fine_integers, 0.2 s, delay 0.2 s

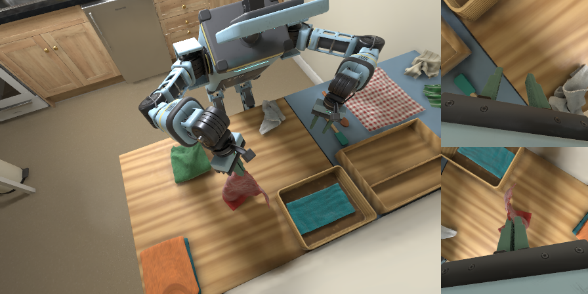R 639 -262 1106, 30 26 -92, 70 -72 2, 3. L 532 154 941, 17 -17 -97, -75 -67 -1, 41. Base. Camera 847 -377 1704, -45 13 -88, 36 93 -5
63891,-26185,110576,-27315,-11150,-5859,304,53157,15378,94100,27673,-12422,3428,4123,0,0,0

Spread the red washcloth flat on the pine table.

60353,-22528,105723,-27838,-11265,-5567,497,53160,15418,94102,27677,-12423,3427,4123,-10,-11,-1
